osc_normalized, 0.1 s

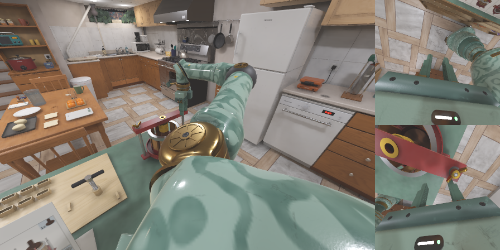R 121 -726 244, -1 2 -100, -24 -97 -1, 48. L 375 262 350, 0 0 -100, -66 -75 0, 26. Base. Head -86 35. Camera 54 -89 595, 6 -82 -57, -100 -7 0

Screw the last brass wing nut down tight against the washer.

[0.040, 0.004, -0.004, -0.010, 0.000, 0.058, 0.13, 0.000, 0.000, 0.000, 0.000, 0.000, 0.000, 0.52, 0.000, 0.000, 0.000, 0.000, 0.000]
